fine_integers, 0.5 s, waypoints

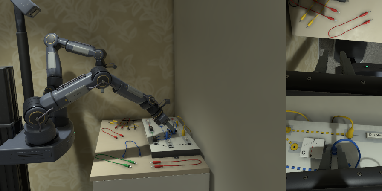R 741 5 867, 63 12 -76, 18 -98 0, 11. L 343 256 1066, 1 0 -100, 0 -100 0, 25. Base. Camera 463 -1474 1371, 8 98 -20, 100 -9 -3
74104,526,86658,-28805,-2610,-10533,1099,34322,25644,106641,-31395,12,-89,2499,0,0,0

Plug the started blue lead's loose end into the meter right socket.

73810,271,84805,-29055,-2500,-10158,0,34321,25627,106652,-31391,12,-88,2499,-14,19,0
